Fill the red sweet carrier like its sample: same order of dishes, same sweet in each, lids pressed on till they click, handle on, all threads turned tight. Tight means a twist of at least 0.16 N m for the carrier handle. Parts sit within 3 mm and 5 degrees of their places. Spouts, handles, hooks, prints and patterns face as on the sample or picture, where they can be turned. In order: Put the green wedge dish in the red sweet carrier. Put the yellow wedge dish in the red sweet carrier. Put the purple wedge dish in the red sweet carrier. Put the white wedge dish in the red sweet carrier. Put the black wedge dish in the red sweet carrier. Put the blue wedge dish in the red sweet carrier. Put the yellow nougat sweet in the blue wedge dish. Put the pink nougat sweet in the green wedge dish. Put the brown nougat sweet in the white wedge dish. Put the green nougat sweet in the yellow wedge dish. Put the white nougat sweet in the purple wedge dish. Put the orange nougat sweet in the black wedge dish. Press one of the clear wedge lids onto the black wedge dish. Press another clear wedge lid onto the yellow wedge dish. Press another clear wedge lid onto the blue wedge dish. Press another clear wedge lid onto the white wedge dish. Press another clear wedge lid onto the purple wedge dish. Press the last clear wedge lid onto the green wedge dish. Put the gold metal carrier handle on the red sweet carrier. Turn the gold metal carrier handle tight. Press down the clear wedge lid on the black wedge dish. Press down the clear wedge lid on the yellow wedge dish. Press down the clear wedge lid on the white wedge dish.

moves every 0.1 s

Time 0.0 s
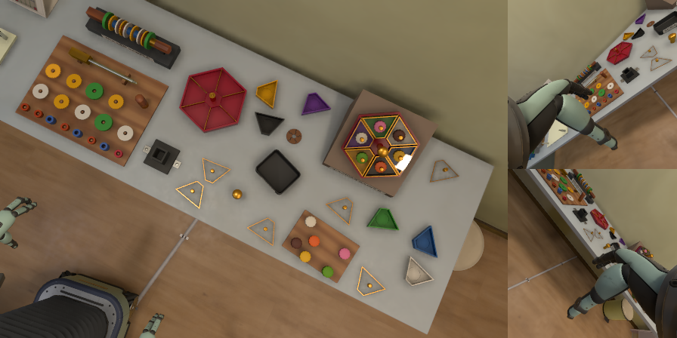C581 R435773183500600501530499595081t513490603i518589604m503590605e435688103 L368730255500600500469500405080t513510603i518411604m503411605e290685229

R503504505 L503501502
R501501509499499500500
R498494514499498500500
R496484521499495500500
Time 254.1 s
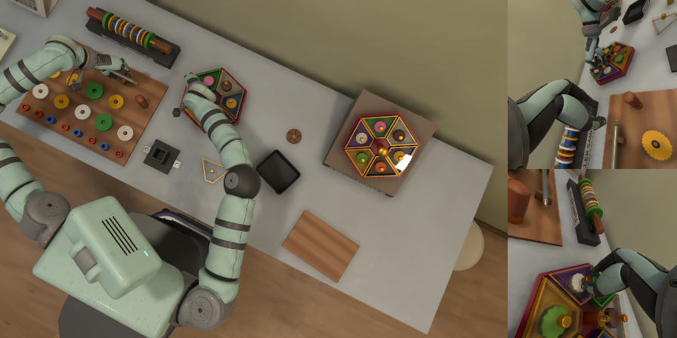C581 R455803363501600501470500595001t513531604i513550605m506537553e494736280 L402781367500600500404500472011t513478605i513443606m506464562e322743318

hold
hold
R500506499
R500499499t501509497i502491497
R501498498t500503499i500497499
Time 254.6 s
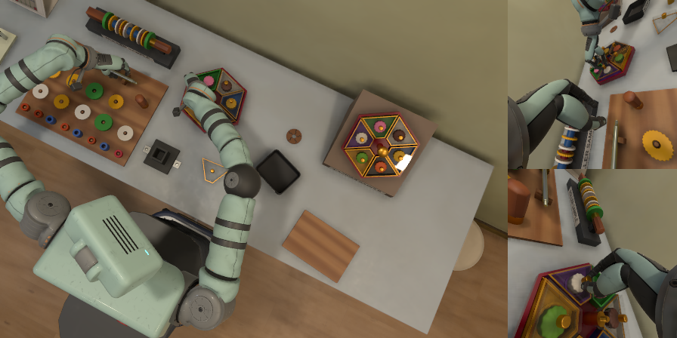C581 R455803363501600500470501595001t513530604i513550605m506537553e495735280 L402782368500600500404500472011t513478605i513443606m506464562e323743318

Rt499500500i500501500
Rt499499500i499502500
Rt500498500i500502500
Rt500498500i500502500
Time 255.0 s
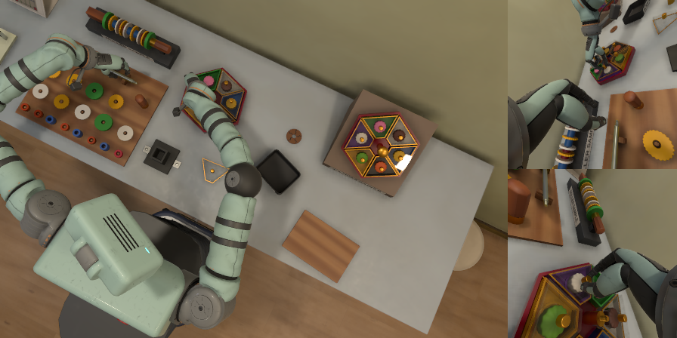C581 R455803363502600500470501595004t513528604i513553605m506537553e495735279 L402781368500600500404500472011t513478605i513443606m506464562e322743318

Rt500496500i500504500
Ri500505500
hold
hold
Ri500499500
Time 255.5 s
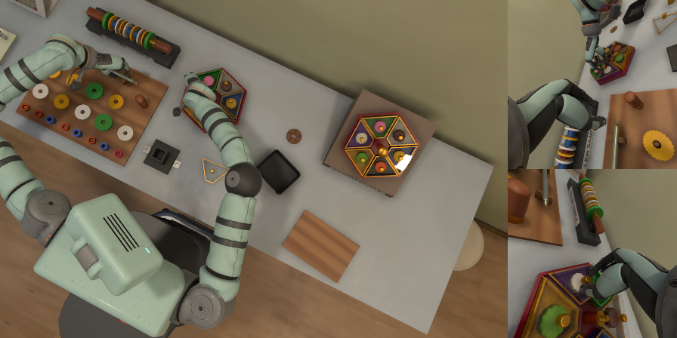C581 R455803363502600500470501595010t513525604i513557605m506537553e495735279 L402781368500600500404500472011t513478605i513443606m506464562e322742317

Rt500498500m500500501
Rm500499503 L501499498
L505499494
R500497498m500500502 L512500488
R500490498 L521501479500499500500
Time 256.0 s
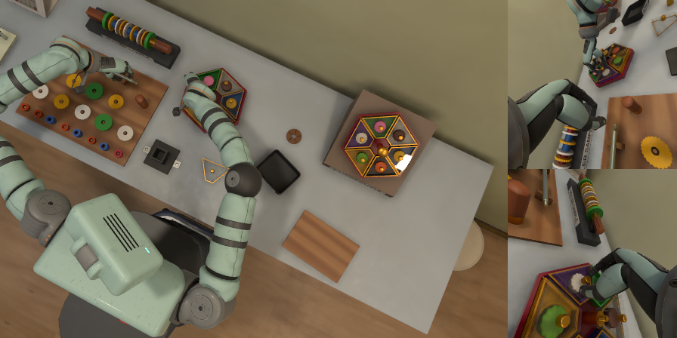C581 R455802363502600500470501595011t512523604i513556605m506536556e495734279 L406782364500600500404500472011t513478605i513443606m506464562e323743318

R502482497m500500503e500491499 L529502471500498500500
R509472492m500500504e508481494 L535503464500498500500
R518466485m500500504 L540503460500498500500
R532474474501500501500m500500504 L542503459
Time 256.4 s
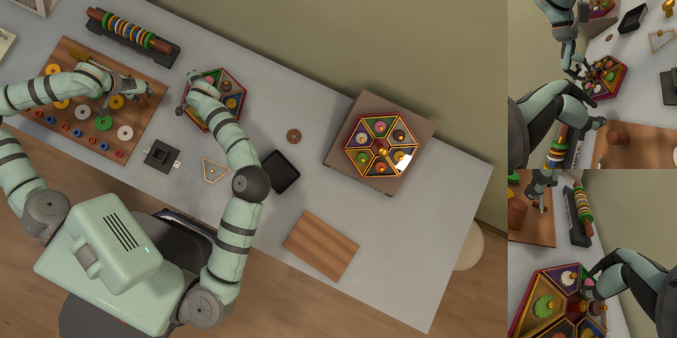C581 R460791359501600501470500595011t512523604i513556605m506536560e500725276 L421784349500600500405500469011t513478605i513443606m506464562e327744322

R545487465m500500502 L542504459500498500500
R550493462m499500502 L542504459
R550494461e544490467 L541504459500498499500
R550494461498499501500 L540504459
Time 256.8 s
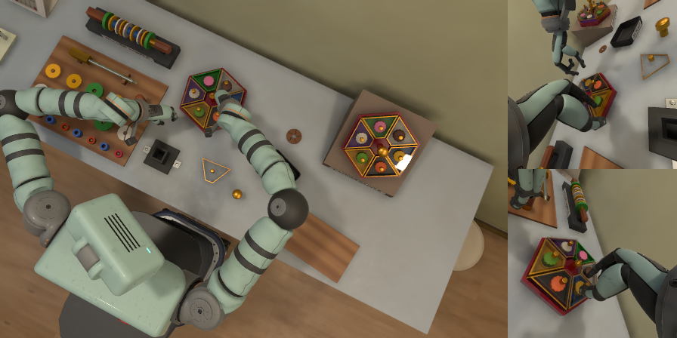C581 R482788343500600501470499595011t512523604i513556605m505536562e520717262 L440787331500600501406500466011t513478605i513443606m506464562e342749330

R550494461e539497460 L540504459499498500500
R550495461499500500500 L541504459499498500500
R550494461 L541503459500498500500
R550494461499500500500 L541505459500498500500
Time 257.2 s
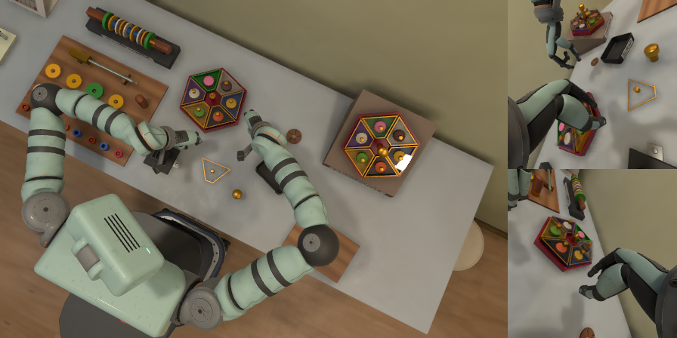C581 R503785326500600501469499595011t512523604i513556605m505536562e536716242 L458789313499600500407499463011t513478605i513443606m506464562e366752336

R550495461 L539507461500498499500
R549495462 L531515468
R548495462 L522523477500499499500
R548494462e512509456 L511522487
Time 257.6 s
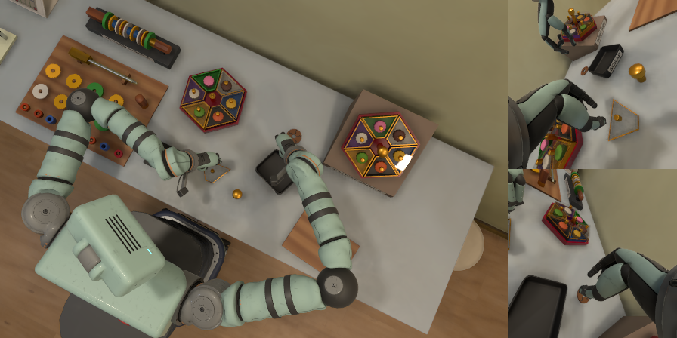C581 R525783309499600501469499595011t512523604i513556605m505536562e546720220 L470797300499600500408500462011t513478605i513443606m506464562e386756334

R548494462499499500500e507506459 L502516495
R544494465 L499508499
R539495469 L499502500
R530496477
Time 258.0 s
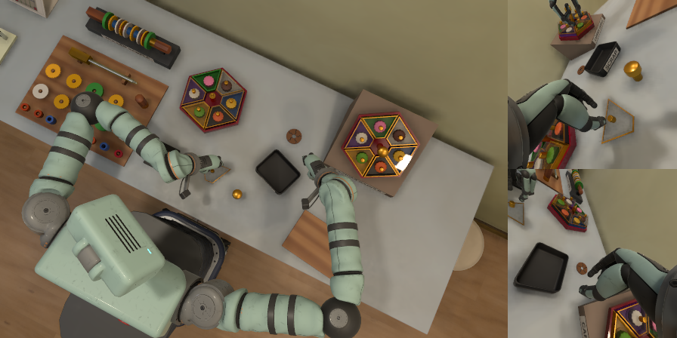C581 R544781295499600501469499595011t512523604i513556605m505536562e548723203 L471801300500600500408500462011t513478605i513443606m506464562e388760334

R518497485
R508498493
R501498498
hold
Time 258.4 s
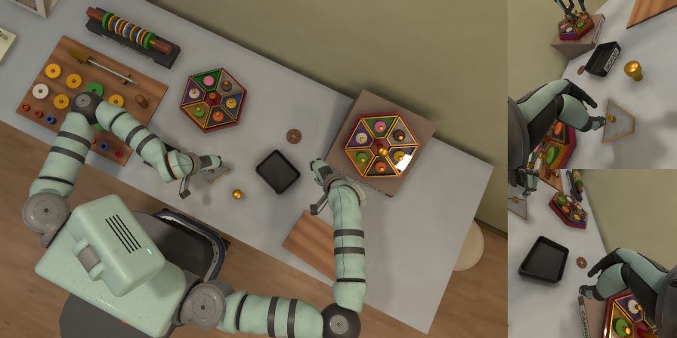C581 R547781292499600500469500595011t512523604i513556605m505536562e548724199 L471801300500600500408500462011t513478605i513443606m506464562e388760334

hold
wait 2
L498498500
R497498501 L497499500
hold
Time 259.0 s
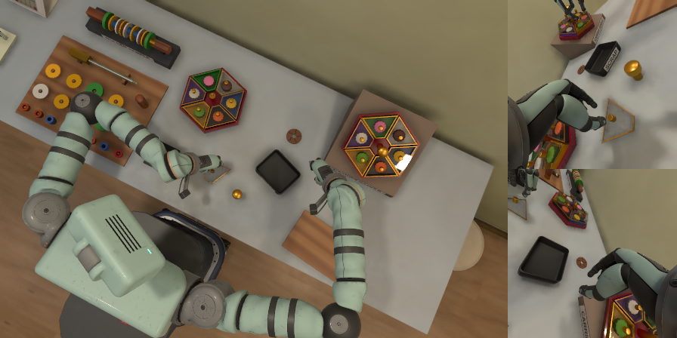C581 R547781293499600500469500595011t512523604i513556605m505536562e548724200 L470801300500600500408500462011t513478605i513443606m506464562e387760334

hold
hold
L499503499
L498508499
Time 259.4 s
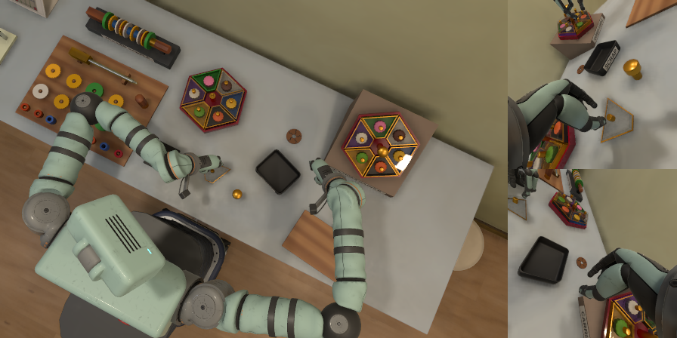C581 R547781293499600500469500595011t512523604i513556605m505536562e548724200 L470802300500600500408500462011t513478605i513443606m506464562e387761334

L497514498
L497518498
L498516498
L498511499
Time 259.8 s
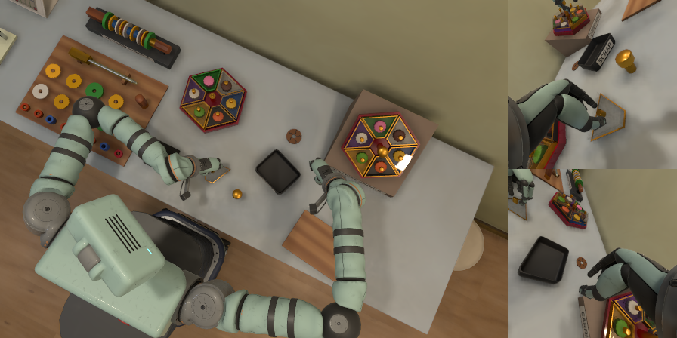C581 R547781293499600500469500595011t512523604i513556605m505536562e548724200 L470810299500600500408500462011t513478605i513443606m506464562e386766333

L498505500
hold
hold
L499499499t500497500i500505500
Lt500495500i500507500
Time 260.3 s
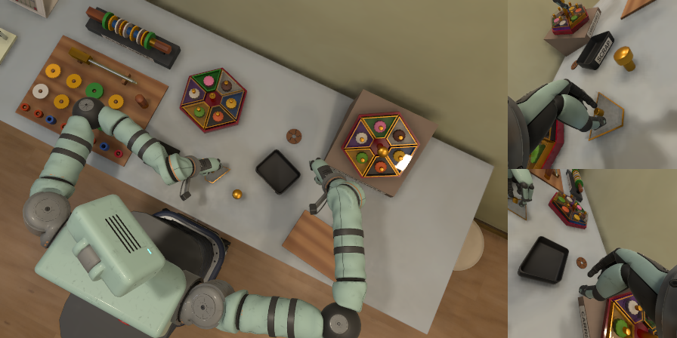C581 R547781293499600500469500595011t512523604i513556605m505536562e548724200 L470811299500600500408500462010t513477605i513444606m506464562e386768332

Lt500495500i501508500
Li501508499
Lt500500499i501509499
Li501507499
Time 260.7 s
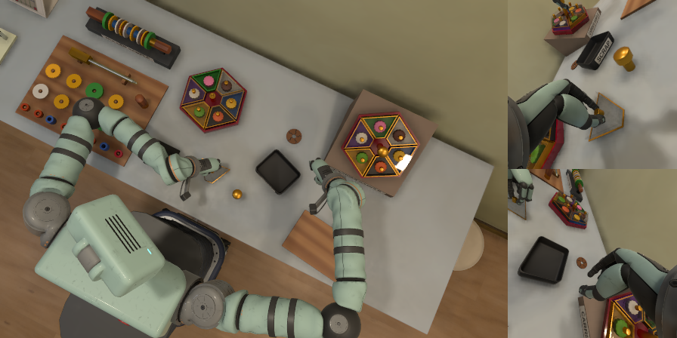C581 R547781293499600500469500595011t512523604i513556605m505536562e548724200 L470811299500600500408500462004t513474605i513452606m506464562e386768332

Lt500494498i501505498
Lt501487497i501508497m500500498
Lt502483495i502510495m500500497
Lt501485496
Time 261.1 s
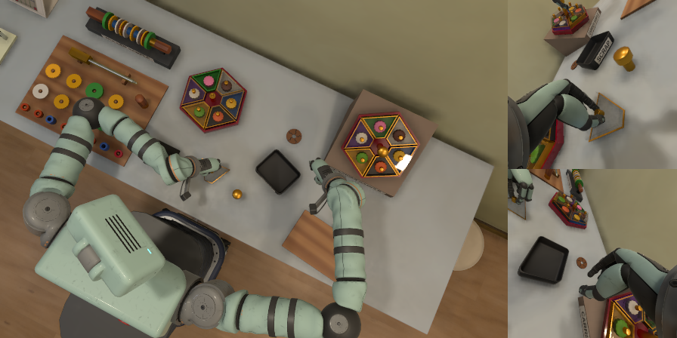C581 R547781293499600500469500595011t512523604i513556605m505536562e548724200 L470811299500600500408500462002t513473604i513453606m506464561e386768332

Li502512495m500500497
Lm500500497
Lt501491498i501509497
L499497500t501494498i501506498m500500497
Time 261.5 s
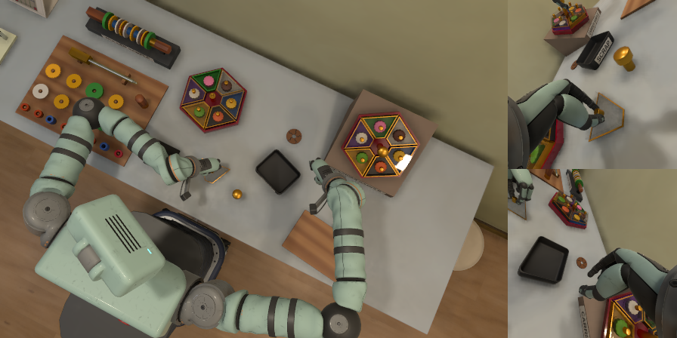C581 R547781293499600500469500595011t512523604i513556605m505536562e548724200 L470811299500600500408500462002t512473604i513453605m506464557e386768332

L499491500
L499483500m500499498
L499471499t501494499
L499460501500499500500
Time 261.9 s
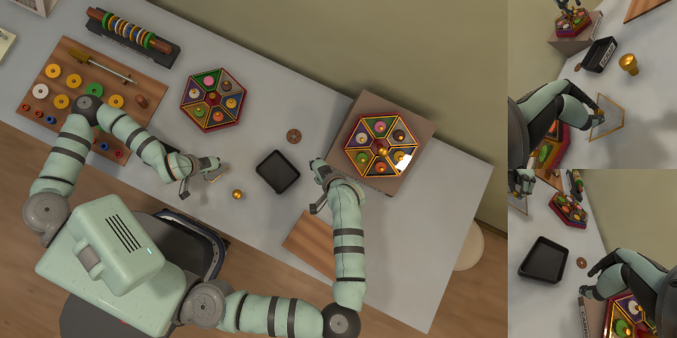C581 R547781293499600500469500595011t512523604i513556605m505536562e548724200 L470804300500600500408500462003t513473604i513452606m506463555e387762333

L498457513500496501500
L497459527500493501500
L496474541499490500500t501492498m500500501
L495489552500487500500t501491498i501508498m499500500
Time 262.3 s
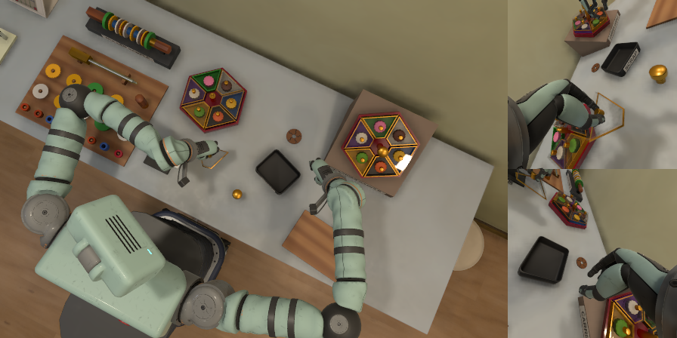C581 R547781292499600500469500595011t512523604i513556605m505536562e548724200 L469788311499600500412499452003t513473605i513452606m506463555e383750335

L494497556500486500500t501493498i501507498
L495499556500486499500t501492498i502509497m500500499
L495499557501486499500t501491497i502510496
L495498556501486500500t501490497i502511496m500500499
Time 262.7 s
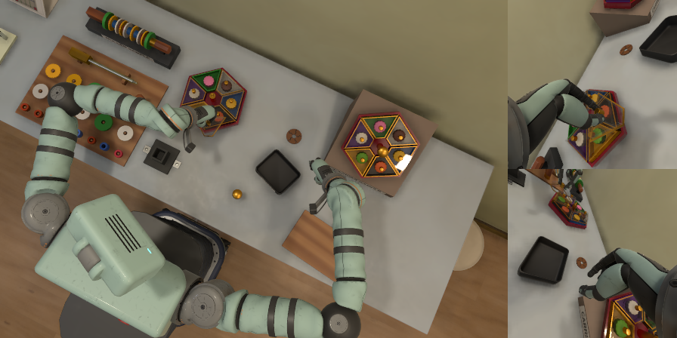C581 R547781293499600500469500595011t512523604i513556605m505536562e548724200 L468788336500600499424499435003t513473605i514452606m505463554e377750336

L495499556501485500500t501488496i502512495m500500499
L495499556501485500500t501487496i502513495
L495500556501486500500m500499499
L495503553502487500500
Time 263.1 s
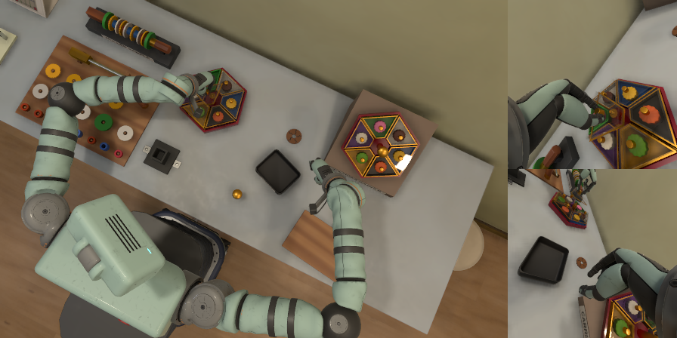C581 R547781293499600500469500595011t512523604i513556605m505536562e548724200 L466788361499600498440498420002t513473604i514453606m505462553e378750336

L496514542502489500500
L497524528501492499500
L498524514
L499518504501499500500
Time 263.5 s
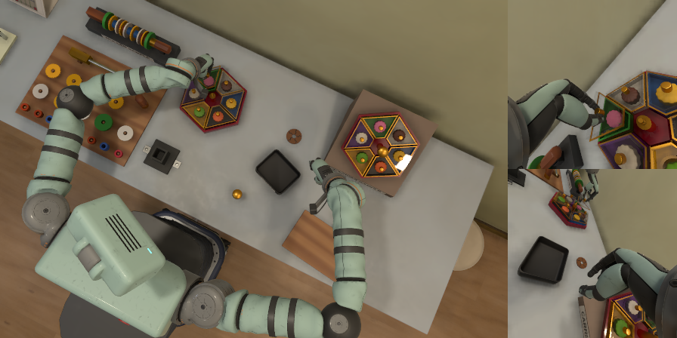C581 R547781293499600500469500595011t512523604i513556605m505536562e548724200 L466796375500600499450499413003t513473604i514453606m505462553e381755335

L499509500t502489497i501511496
L499502498501500500500t501493498i500507498
Lt501494498i500506498m500501501
hold
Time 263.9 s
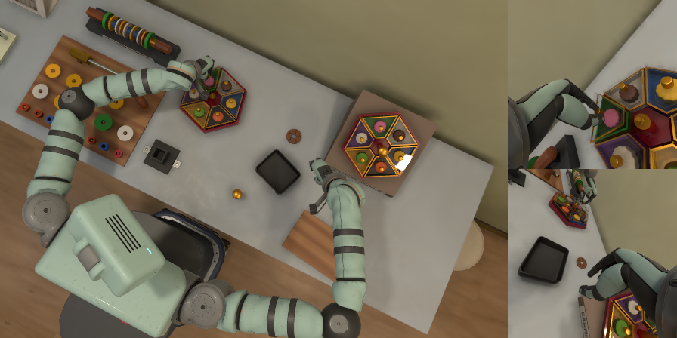C581 R547781293499600500469500595011t512523604i513556605m505536562e548724200 L465799375500600500450500413003t513473604i513452606m505462553e381756335

Lm500501502
hold
hold
L498500499500502500500
L498501499501504500500
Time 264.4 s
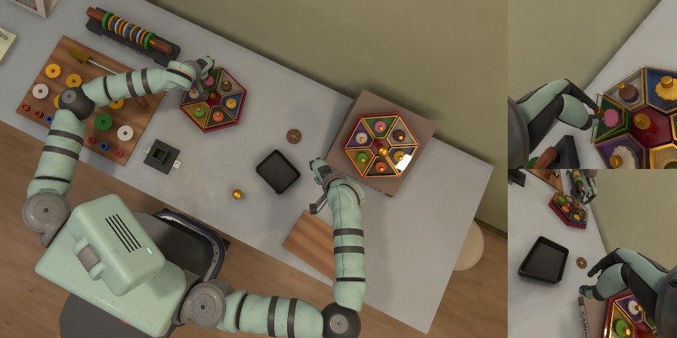C581 R547781293499600500469500595011t512523604i513556605m505536562e548724200 L465799375500600500449500414003t513473604i513452606m505463555e381757335

L498504500501504499500
L498506500500503499500
L498506499
L498505499
